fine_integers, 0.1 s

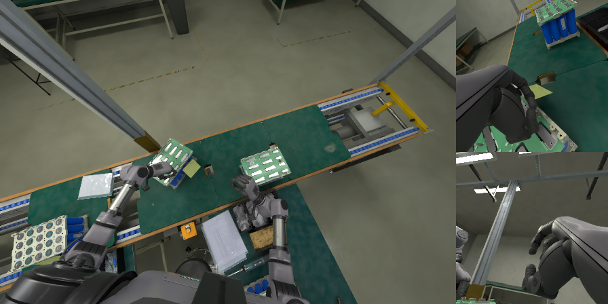R 347 22 1107, 28 93 -24, 38 12 92, 7, tips 16 31 108, 22 62 109, 5 43 74, -11 40 66, -27 38 59. L 333 367 967, -10 -10 -99, -74 67 0, 0, tips 15 -38 108, 21 -51 109, 5 -44 69, -12 -41 61, -27 -39 55. Base. Camera 215 11 1829, 36 7 -93, 20 -98 0
34667,2244,110688,-7596,-23278,-19236,711,1571,3065,10798,2227,6221,10942,500,4332,7399,-1128,3977,6562,-2703,3750,5903,33310,36714,96659,12281,-27500,799,0,1481,-3846,10810,2116,-5053,10940,500,-4366,6869,-1152,-4118,6072,-2739,-3887,5530,0,0,0

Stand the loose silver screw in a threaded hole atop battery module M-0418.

34649,2242,110708,-7597,-23278,-19234,726,1608,3129,10853,2226,6269,10889,500,4359,7348,-1148,3974,6573,-2730,3744,5912,33211,36695,96459,12287,-27500,815,0,1570,-3902,10709,2126,-4950,10897,500,-4366,6859,-1136,-4095,6106,-2710,-3871,5552,9,11,-2
